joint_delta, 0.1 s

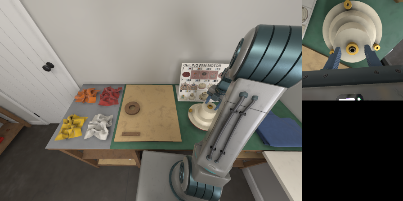R joints 6 17 -20 117 8 47 17, 450 -167 177, 0 0 -100, -73 -68 0, 53. Torso joints 530. Base. Camera 0 158 716, 64 7 -77, 10 -99 0

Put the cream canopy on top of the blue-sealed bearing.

R492472495483485543514509 B500500500
